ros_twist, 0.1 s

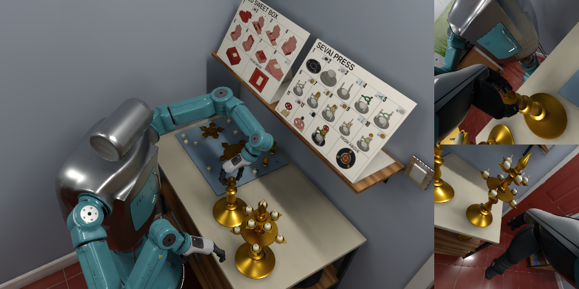R 462 -194 248, 0 0 -100, 90 43 0, 96, tips 15 -12 123, 21 106 124, 4 106 125. L 449 169 227, 0 0 -100, 78 62 1, 32, tips 15 -23 124, 23 -69 125, 6 -69 125. Base. Camera 697 -719 1347, -23 67 -71, 95 32 -1

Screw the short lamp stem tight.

right_twist: {linear: {x: 0.000, y: 0.000, z: 0.000}, angular: {x: 0.00, y: 0.00, z: 0.00}}
right_gripper: {position: 0.096}
right_thumb: {thumb_x: 0.000, thumb_y: 0.000, thumb_z: 0.000}
right_index: {index_x: 0.000, index_y: 0.000, index_z: 0.000}
right_middle: {middle_x: 0.000, middle_y: 0.000, middle_z: 0.000}
left_twist: {linear: {x: 0.001, y: -0.003, z: 0.000}, angular: {x: -0.02, y: -0.02, z: 1.86}}
left_gripper: {position: 0.033}
left_thumb: {thumb_x: 0.000, thumb_y: 0.000, thumb_z: 0.000}
left_index: {index_x: 0.000, index_y: 0.000, index_z: 0.000}
left_middle: {middle_x: 0.000, middle_y: 0.000, middle_z: 0.000}
cmd_vel: {linear: {x: 0.000, y: 0.000}, angular: {z: 0.00}}
